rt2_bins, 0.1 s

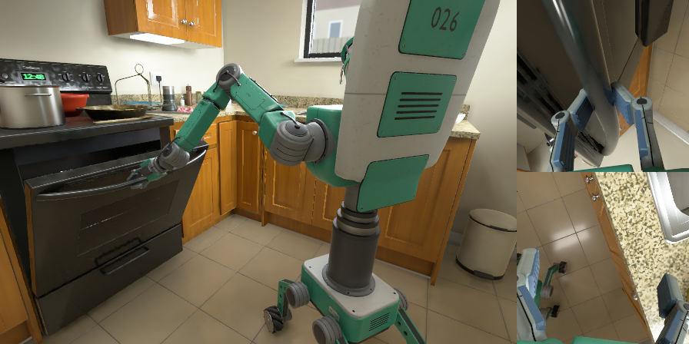R 493 -441 1034, 34 0 -94, 0 -100 0, 116. L 442 714 739, 47 69 -55, -48 -32 -82, 19. Base. Camera -601 687 1105, 86 -41 -32, -42 -90 2

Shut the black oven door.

0 128 128 128 128 128 128 0 142 137 137 126 130 128 232 128 128 128
